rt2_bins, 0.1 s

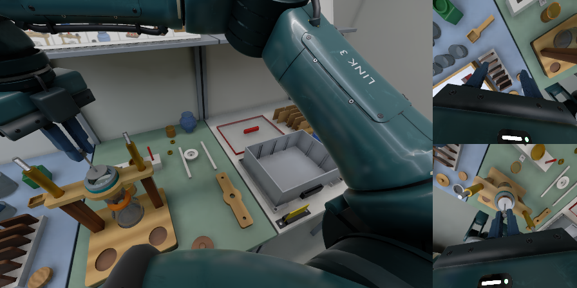R 386 107 1072, 0 0 -100, 72 -69 0, 10. L 443 339 963, 14 -15 -98, -69 -72 1, 68. Base. Head -23 42. Camera 106 -33 1270, 68 -29 -67, -39 -92 0

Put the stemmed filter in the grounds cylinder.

0 128 128 126 128 129 128 255 128 128 128 128 128 128 98 128 128 128 128 128
